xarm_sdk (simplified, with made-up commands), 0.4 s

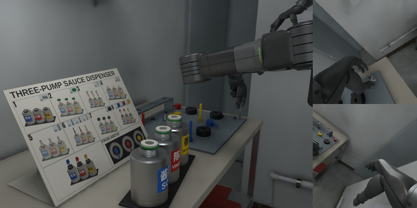R 630 -318 369, 0 0 -100, 83 56 0, 96, tips 15 -12 123, 21 106 124, 4 106 125, -13 107 122, -28 104 102. L 521 2 74, 0 0 -100, -65 76 0, 32, tips 15 -23 124, 24 -70 126, 6 -71 125, -10 -41 66, -21 -39 60. Base. Camera -483 796 421, 89 -36 -27, -37 -93 0
right.set_servo_cartesian([630.5, -317.7, 368.9, 179.9, 0.0, 124.1])
right.set_gripper_position(850)
right.move_thumb(14.9, -12.1, 123.1)
right.move_index(21.1, 105.7, 124.2)
right.move_middle(4.0, 106.3, 125.3)
right.move_ring(-12.5, 106.7, 121.6)
right.move_little(-28.2, 104.4, 102.2)
left.set_servo_cartesian([521.0, 2.0, 74.5, -179.9, 0.0, -139.6])
left.set_gripper_position(284)
left.move_thumb(14.7, -23.4, 124.3)
left.move_index(23.9, -70.3, 125.7)
left.move_middle(6.4, -70.5, 125.4)
left.move_ring(-9.9, -40.6, 66.2)
left.move_little(-21.1, -39.4, 59.8)
base.move(0.0, 0.0, 0.0)

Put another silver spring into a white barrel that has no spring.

right.set_servo_cartesian([630.5, -317.8, 368.9, 179.9, 0.0, 124.1])
right.move_thumb(14.9, -12.0, 123.1)
left.set_servo_cartesian([519.1, 4.4, 74.3, -179.9, 0.0, -139.5])
left.set_gripper_position(282)
left.move_thumb(14.8, -23.7, 124.3)
left.move_middle(6.2, -70.7, 125.3)
left.move_ring(-10.0, -40.6, 65.8)
left.move_little(-21.7, -39.5, 59.4)
